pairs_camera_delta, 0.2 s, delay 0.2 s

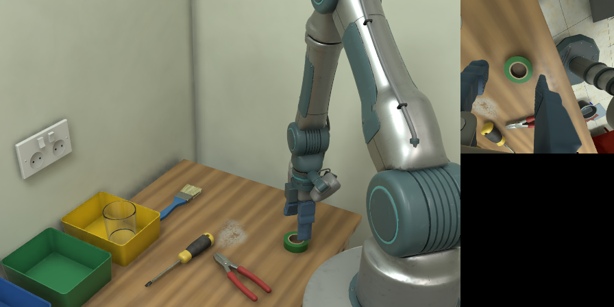R 173 189 1348, 2 90 43, 25 41 -88, 79. Camera 900, 0 -87 -50

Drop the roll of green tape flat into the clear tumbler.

position x=+1 y=+2 z=+1 rotation rx=-0.3 ry=+0.2 rz=-0.3
